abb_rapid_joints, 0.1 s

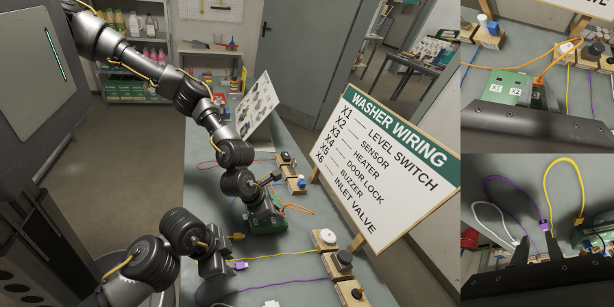R joints 6 17 -29 115 -6 -84 39, 489 -179 68, 53 0 -85, -1 100 0, 32. L joints 63 -3 -95 60 -34 -57 -56, 664 -38 76, 71 1 -70, 0 -100 -1, 19. Torso joints 863. Base. Camera 410 -427 638, 15 77 -62, 99 -13 8
T_ROB_R: MoveAbsJ [5.7,16.6,-29.3,114.7,-5.9,-83.9,38.7], vmax, fine, tool0;
T_ROB_R: g_MoveTo 32.3;
T_ROB_L: MoveAbsJ [62.5,-3.3,-94.9,59.9,-33.8,-57.5,-56.0], vmax, fine, tool0;
T_ROB_L: g_MoveTo 18.8;
Set_torso [863.5];
Set_base [0.0,0.0,0.0];

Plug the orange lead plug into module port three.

T_ROB_L: MoveAbsJ [62.3,-3.6,-95.8,59.0,-32.5,-56.7,-56.3], vmax, fine, tool0;
T_ROB_L: g_MoveTo 0.0;
Set_base [0.2,0.0,0.0];
